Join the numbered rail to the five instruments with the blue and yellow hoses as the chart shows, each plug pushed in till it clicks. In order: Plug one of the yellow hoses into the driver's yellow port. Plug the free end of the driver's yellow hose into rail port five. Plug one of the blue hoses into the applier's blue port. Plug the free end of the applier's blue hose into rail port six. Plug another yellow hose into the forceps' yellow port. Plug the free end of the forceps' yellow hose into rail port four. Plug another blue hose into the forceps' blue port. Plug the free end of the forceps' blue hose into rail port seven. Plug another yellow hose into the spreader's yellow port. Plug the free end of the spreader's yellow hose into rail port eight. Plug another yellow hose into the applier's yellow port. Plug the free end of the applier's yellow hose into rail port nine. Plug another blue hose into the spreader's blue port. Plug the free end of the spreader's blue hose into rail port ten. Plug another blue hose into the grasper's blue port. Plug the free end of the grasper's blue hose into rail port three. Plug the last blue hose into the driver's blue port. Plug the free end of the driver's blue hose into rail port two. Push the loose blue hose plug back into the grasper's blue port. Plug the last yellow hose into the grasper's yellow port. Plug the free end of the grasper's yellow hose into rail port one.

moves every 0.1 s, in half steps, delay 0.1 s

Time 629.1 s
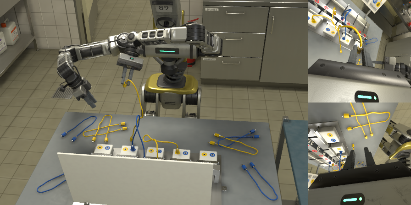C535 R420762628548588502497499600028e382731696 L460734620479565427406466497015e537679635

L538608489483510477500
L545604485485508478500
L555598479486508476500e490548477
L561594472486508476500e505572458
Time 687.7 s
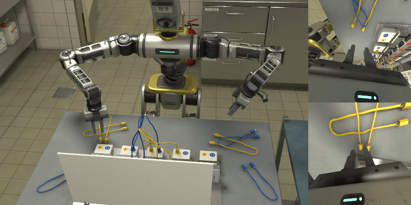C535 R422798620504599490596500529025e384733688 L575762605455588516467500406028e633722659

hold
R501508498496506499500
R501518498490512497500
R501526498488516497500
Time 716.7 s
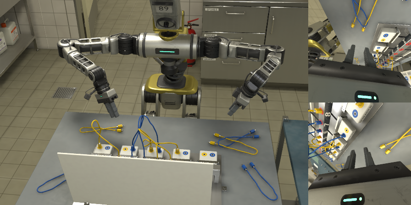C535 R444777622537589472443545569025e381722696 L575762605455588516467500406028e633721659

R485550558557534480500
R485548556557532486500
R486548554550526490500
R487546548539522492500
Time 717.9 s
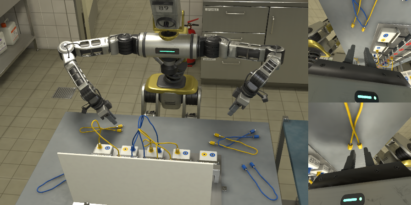C535 R440799643550586511478500598025e381725696 L575762605455588516467500406028e634721659

hold
R504506501499500502500
R508514502498502506500
R512526503498502508500
R515534506496502507500
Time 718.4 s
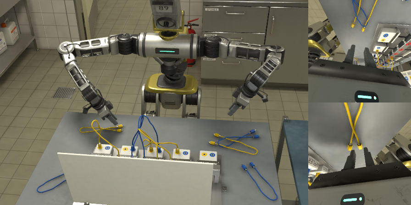C535 R441801643547588510479500598025e382726694 L575762605455588516467500406028e634721659

R515534506497502505500
R512530503499500504500
R508522500
R504518499500500500475
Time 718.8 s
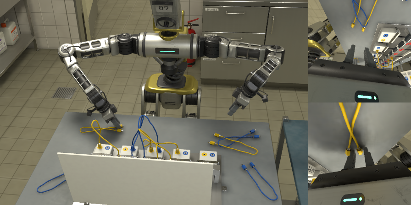C535 R444808644544589509480500598025e382728691 L575762605455588516467500406028e634721659

hold
hold
hold
hold
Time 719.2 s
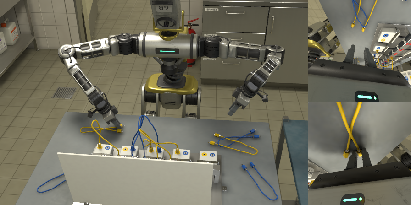C535 R445809644544589509479500598016e382728691 L575762605455588516467500406028e633721659

hold
R502496501
R502486501
R501464496
R500442494e495480511
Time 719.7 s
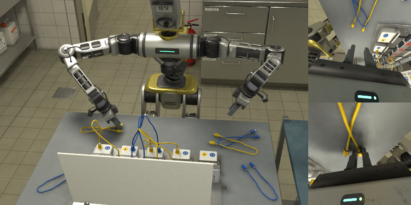C535 R445805644544589509480501598016e382727692 L575762605455588516467500406028e634721659

R501420490e497476512
R502406486e499480512
R502400484496496499500e499480512
R503402482490490499500e500480506
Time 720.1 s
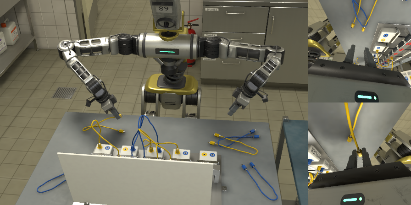C535 R445785641544589508479502598016e381722695 L575762605455588516467500406028e633722659

R504412478478482498500
R504428476468476496500
R506448469459468498500
R509466459453462498500
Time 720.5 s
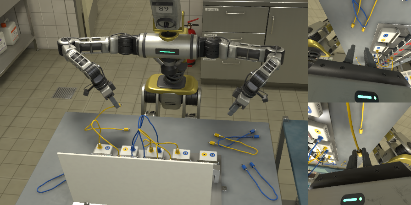C535 R446769635545589495461525589016e381720698 L575762605455588516467500406028e633722659

R509486451450462502500
R508502444449464505500
R508516444449462507500
R505528448448462509500
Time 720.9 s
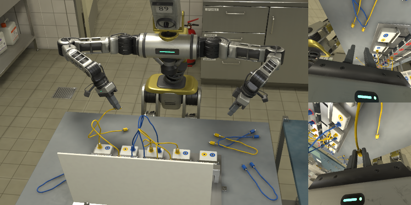C535 R448769624547585475437552559016e381720697 L575762605455588516467500406028e633722659

R500536451445464513500
R499542454444466517500
R499544454445468521500e502510494
R501542455446468523500e502508486
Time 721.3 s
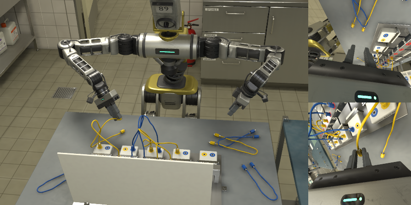C535 R448778613546576454420558515015e381723696 L575762605455588516467500406028e633722659

R504536452448470526500e504508478
R509530449447472528500
R516522446449474530500
R520516447450476533500
